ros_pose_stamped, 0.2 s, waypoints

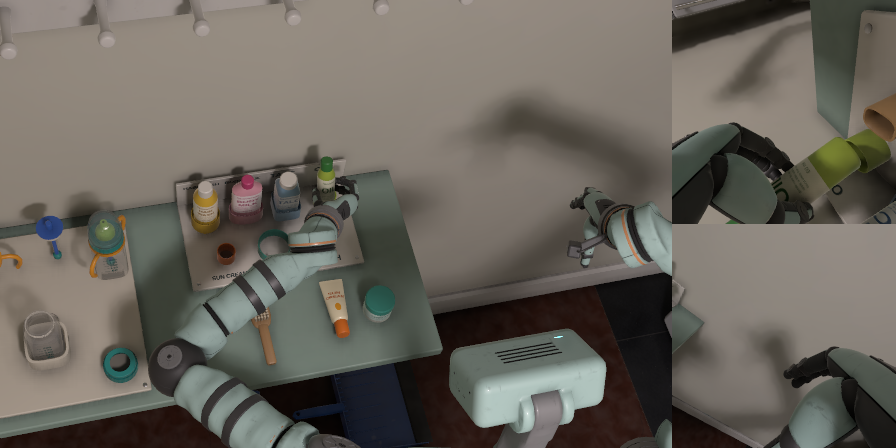R 464 -135 361, 0 0 -100, 100 0 0, 81, tips 13 -10 103, 18 89 104, 3 90 105. L 664 230 114, 80 33 -49, -37 93 2, 25, tips 13 -20 104, 18 -58 105, 3 -58 105. Base. Camera -267 387 1682, 48 -10 -87, 0 -99 11
right_pose: {position: {x: 0.4642, y: -0.1346, z: 0.3608}, orientation: {x: -0.707, y: -0.707, z: 0.000, w: 0.000}}
right_gripper: {position: 0.0806}
right_thumb: {thumb_x: 0.0126, thumb_y: -0.0103, thumb_z: 0.1033}
right_index: {index_x: 0.0178, index_y: 0.0890, index_z: 0.1043}
right_middle: {middle_x: 0.0034, middle_y: 0.0896, middle_z: 0.1053}
left_pose: {position: {x: 0.6640, y: 0.2299, z: 0.1139}, orientation: {x: -0.160, y: 0.849, z: 0.104, w: 0.493}}
left_gripper: {position: 0.0255}
left_thumb: {thumb_x: 0.0129, thumb_y: -0.0199, thumb_z: 0.1044}
left_index: {index_x: 0.0184, index_y: -0.0577, index_z: 0.1053}
left_middle: {middle_x: 0.0032, middle_y: -0.0583, middle_z: 0.1051}
base: {forward: 0.0000, left: 0.0000, turn_left: 0.000}

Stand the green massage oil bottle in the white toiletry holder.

right_pose: {position: {x: 0.4641, y: -0.1346, z: 0.3608}, orientation: {x: -0.707, y: -0.707, z: 0.000, w: 0.000}}
left_pose: {position: {x: 0.6853, y: 0.2261, z: 0.1079}, orientation: {x: -0.151, y: 0.807, z: 0.108, w: 0.561}}
left_gripper: {position: 0.0109}
left_thumb: {thumb_x: 0.0147, thumb_y: -0.0387, thumb_z: 0.0991}
left_index: {index_x: 0.0171, index_y: -0.0454, index_z: 0.1019}
left_middle: {middle_x: 0.0033, middle_y: -0.0516, middle_z: 0.1030}
